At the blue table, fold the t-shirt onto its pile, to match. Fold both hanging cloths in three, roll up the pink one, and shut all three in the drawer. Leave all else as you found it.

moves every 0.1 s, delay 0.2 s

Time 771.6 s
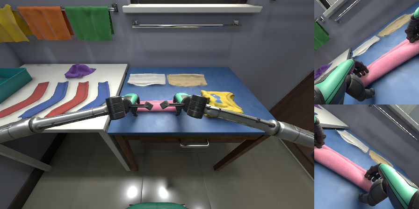C547 R526611347493598521500479598048t515515624i521578625m504578625r488578622l472581609e605563271 L475611346507597521501521402048t515485624i521422625m504422625r488421622l472420609e397558272 E500533

R500502498501500500500t500504500i500495500m500495500r500495500l500495500 L500502498t500496500i500505500m500505500r500505500l500504500
R500502497502500500500i500495500m500495500r500495500l500495500 L500502496501500500500t500496500i500506500m500505500r500505500l500504500
R500502496503500500500t500504500m500495500r500495500l500495500 L500503496502500500500t500496500i500506500m500505500r500505500l500504500
R500501496503500500500t500504500i500495500m500495500r500495500l500495500 L500503496503500500500t500496500i500506500m500505500r500505500l500505500
R500501496504500500500t500504500i500494500m500495500r500495500l500495500 L500503496504500500500t500496500i500506500m500505500r500505500l500505500
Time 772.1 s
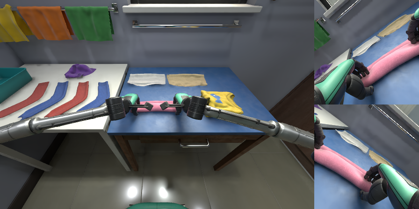C547 R526611347493597522500478597036t515521624i521572625m504572625r488570622l472572609e605563270 L476611346507597522501522403035t515478625i521428626m504428625r488429622l472426609e397559271 E500533

R500502496504500500500t500504500i500494500m500495500r500495500l500495500 L500502495504500500500t500495500i500507500m500505500r500505500l500505500
R500502496504500500500t500504500i500494500m500494500r500495500l500495500 L500502495504500500500t499495500i500508499m500505500r500506500l500506500
R500501496505500500500t500504500i500493500m500494500r500495500l500495500 L500502495504500500500t499495500i500508499m500506500r500506500l500506500
R501501496505500500500t500505500i500493499m500494499r500495500l500495500 L500503496505500500500t500495500i500508499m500506500r500506500l500506500
R501502496505500500500t500505500i500492499m500493499r500495500l500495500 L500502496505500500500t500494500i500507500m500506500r500506499l500506500
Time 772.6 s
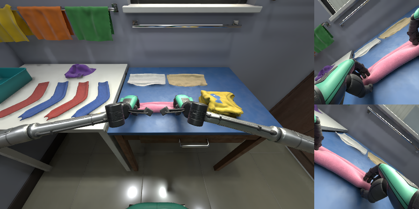C547 R526611345493595529500471596025t515527624i521566626m504566626r488563622l472565609e606565268 L475611345507595530501530404023t515472625i521435626m504434626r488436622l472434609e396560270 E500533

R500502497504500500500t499505500i500493499m500493499r500495500l500495500 L500502496504500500500t500494499i499508499m500506499r500506499l500506500
R500501498503500500500t499505500i500494500r500495500l500495500e502499499 L500502497503500500500t500493499i499503499m500507499r500506500l500506500
Rt499506499i500493499m500493499r500495500l501495500 L500502498t500493499m500507499r500505500l501506500
R500500499t500507499i500492499m500493499r500494500l501494500 Lm500507499r500506500l501506500
R500501499500500500500t500505500i499491499m500493499r500494500l500494500 L500501500t500498499i500504499m500503499r500503499l500503500
